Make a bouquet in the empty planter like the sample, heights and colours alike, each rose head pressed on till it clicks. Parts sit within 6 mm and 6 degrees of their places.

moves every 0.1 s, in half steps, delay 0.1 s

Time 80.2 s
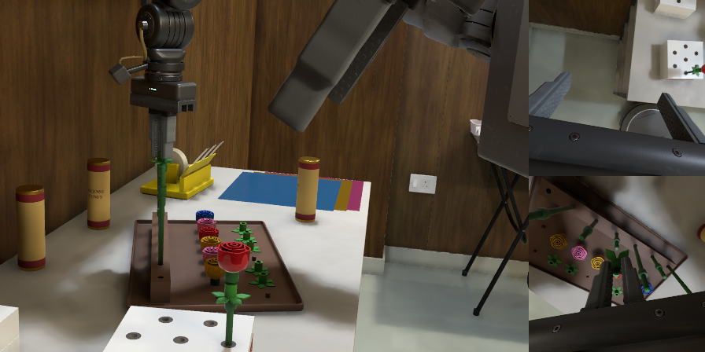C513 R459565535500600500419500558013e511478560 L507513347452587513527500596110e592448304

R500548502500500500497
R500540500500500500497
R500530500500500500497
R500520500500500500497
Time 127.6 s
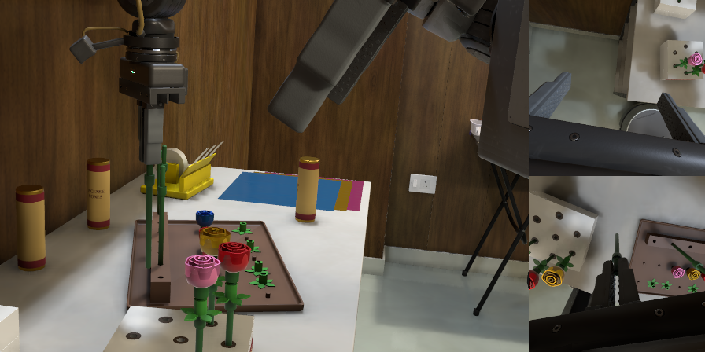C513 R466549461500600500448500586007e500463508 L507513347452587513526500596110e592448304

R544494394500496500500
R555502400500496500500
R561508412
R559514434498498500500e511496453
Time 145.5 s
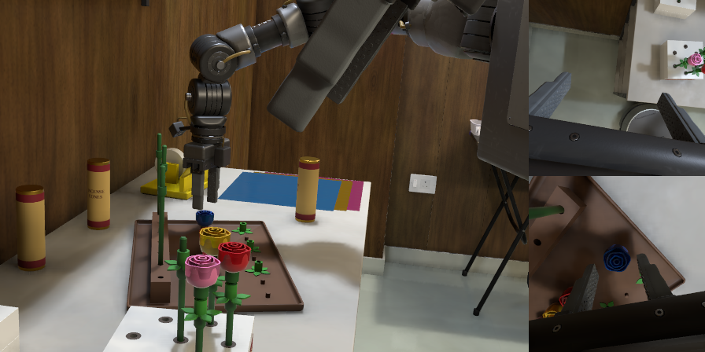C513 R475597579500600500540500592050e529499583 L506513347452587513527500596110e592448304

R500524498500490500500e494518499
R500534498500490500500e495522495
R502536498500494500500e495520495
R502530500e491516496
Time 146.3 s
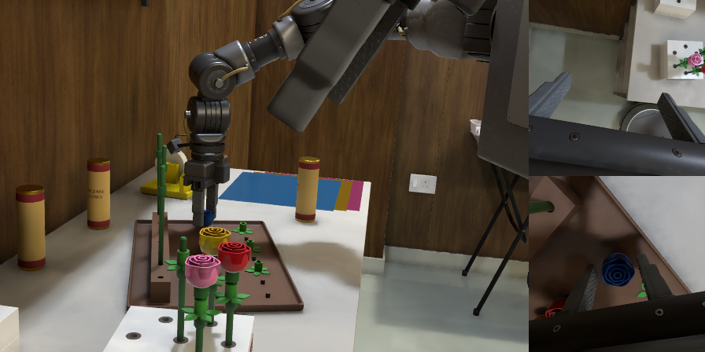C513 R475606578500600500535500594050e527504581 L506513347452587513527500596110e592448304

R500500500500500500460
R500500500500500500460
R500500500500500500460
R502500500500500500463
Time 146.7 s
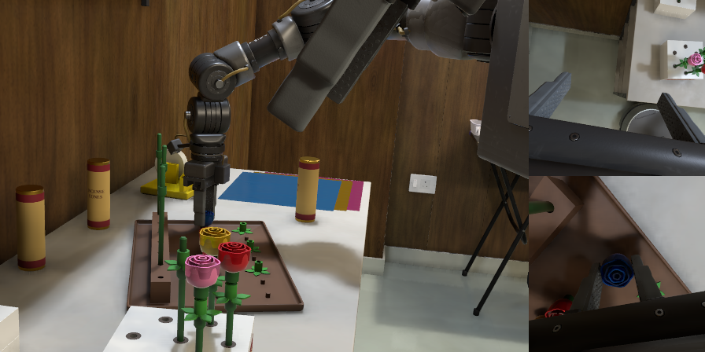C513 R475606579500600500535500594036e527504581 L506513347452587513527500596110e592448304

R502496500
R500474498
R499446494500498500500
R501418474
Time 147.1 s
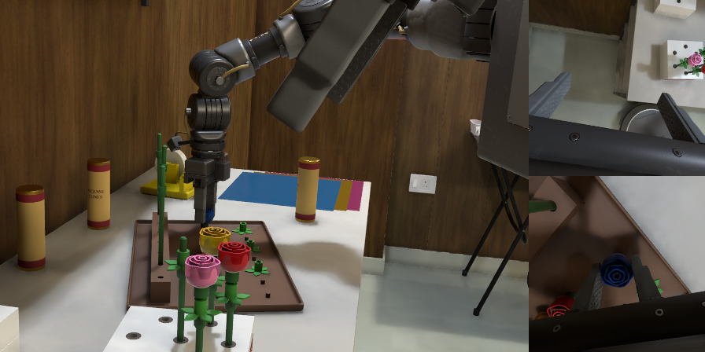C513 R475603578500600500534500594035e528503582 L506513347452587513527500596110e592448304

R503404452
R505406430
R506416416500498498500
R504428405e483458483
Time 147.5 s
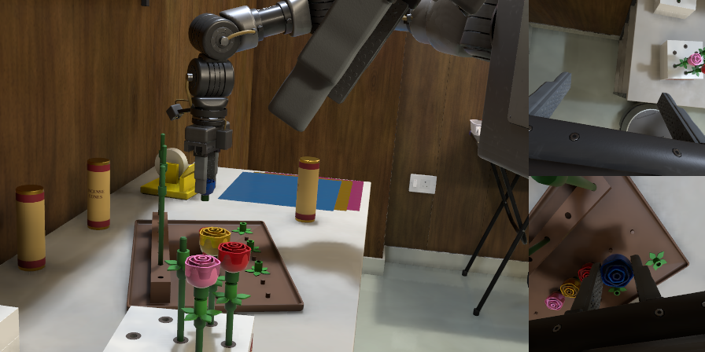C513 R476585568499600500534500594035e531496584 L507513347452587513526500596110e592448304

R503436397e475450473
R506442393500498498500e470448466
R508446392e465452459
R506450389498496500500e462456452
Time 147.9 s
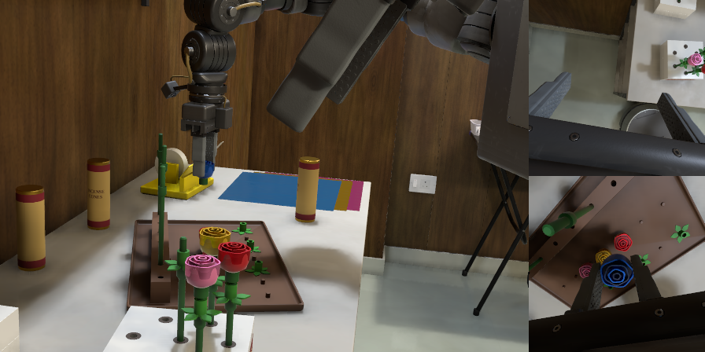C513 R476571545500600501532499595035e524485577 L506513347452587513526500596110e592448304

R506456389e462448444
R507458387498498500500e461448438
R507460387
R505462385500498500500
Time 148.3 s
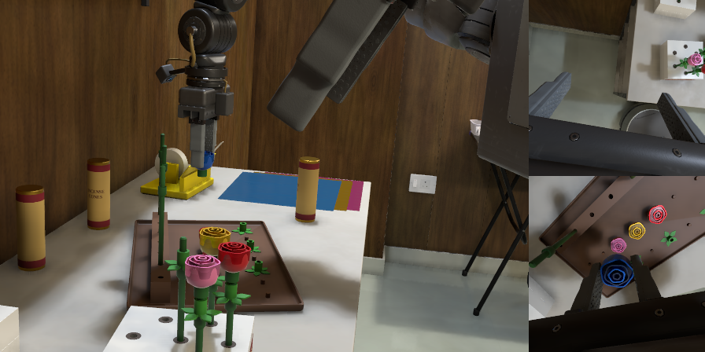C513 R477563525500600500531500595035e518477568 L506513347452587513526500596110e592448304

R505466385e459468423
R506468383498498500500e466454412
R508468383498498500500e470454409
R508470383e471464407
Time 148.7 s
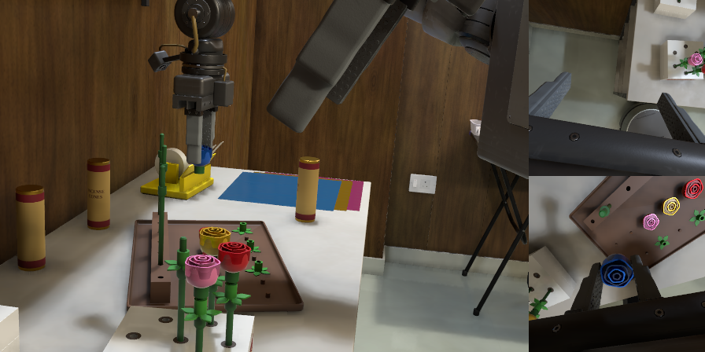C513 R478556499500600500529500596035e509467548 L506513347452587513526500596110e592448304

R508472383500498500500
R507474385
R505476385500496500500
R506478383
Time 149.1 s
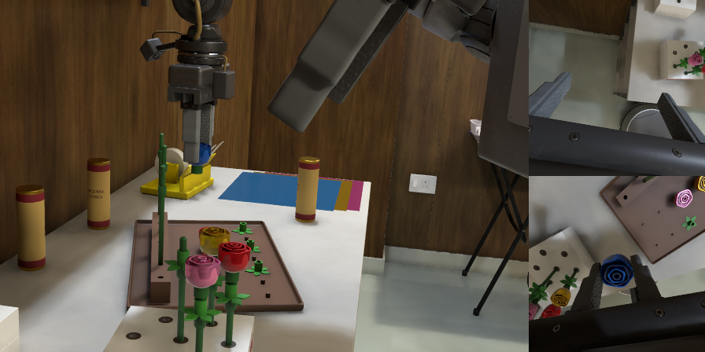C513 R479550475500600501528499596035e503462528 L506513347452587513526500596110e592448304

R506480381e491486395
R508482381498498500500e498488392
R506484381e502492391
R507488385e508494392
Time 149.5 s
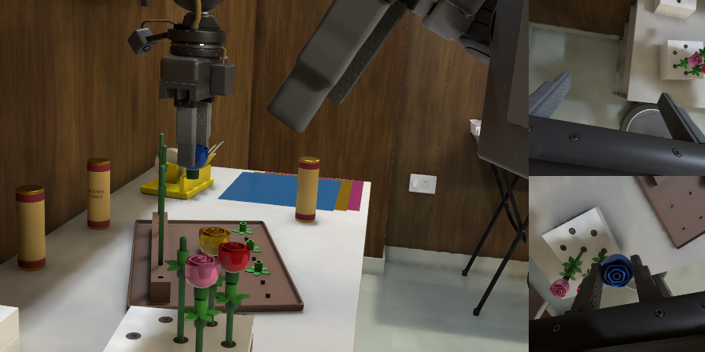C513 R480547451500600500526500596035e502460507 L507513347452587513526500596110e592448304

R506494389500498500500e517490387
R505502409e519494408
R502510433e512504433
R503520464
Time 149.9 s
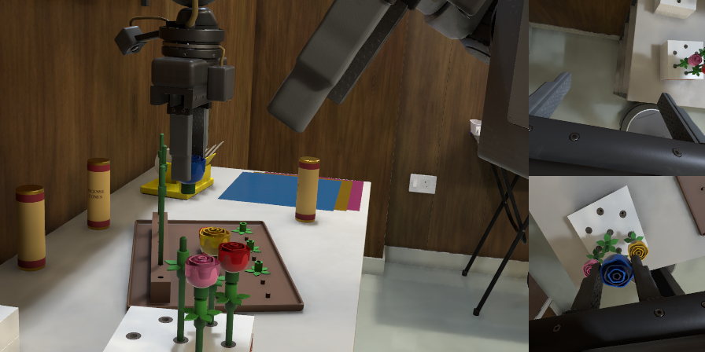C513 R481547432500600501526499597035e505460487 L507513347452587513526500596110e592448304

R500528488
R500522502
hold
hold
